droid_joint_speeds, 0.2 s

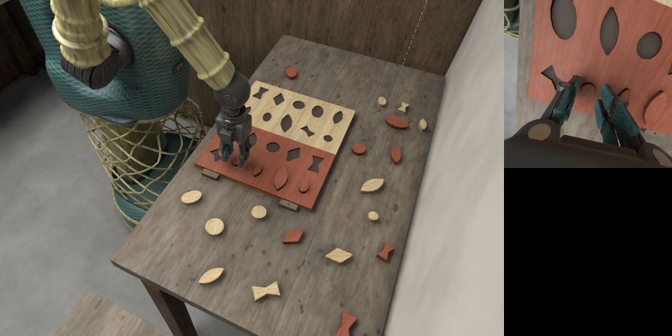R joints 161 10 5 131 -21 -32 107, 546 -227 54, 0 0 -100, 100 5 0, 37. Torso joints 476. Base. Camera 906 -813 852, -29 55 -78, 88 47 0

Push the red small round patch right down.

[0.00, 0.00, 0.00, 0.00, 0.00, 0.01, 0.00, 1.00, 0.000, 0.000, 0.000, 0.00]
